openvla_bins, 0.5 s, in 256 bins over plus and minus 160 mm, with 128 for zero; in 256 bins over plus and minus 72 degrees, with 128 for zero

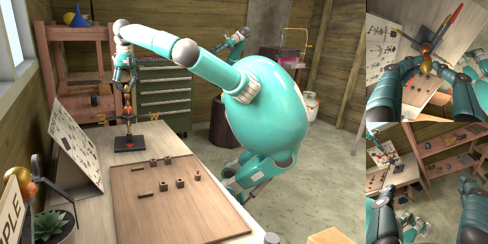R 193 -431 1515, -83 55 -9, -22 -17 96, 126, tips 0 -75 146, 12 74 147, -12 74 147. L -238 -141 1028, -2 93 38, 72 -24 65, 15, tips 0 17 145, 12 -14 146, -12 -16 146. Base. Camera 525, 2 -93 -37

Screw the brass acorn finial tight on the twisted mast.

128 128 128 128 128 128 255 128 128 128 128 128 128 128 128 128 129 128 128 125 226 168 1 128 128 128 128 128 128 128 128 128 128 128 128
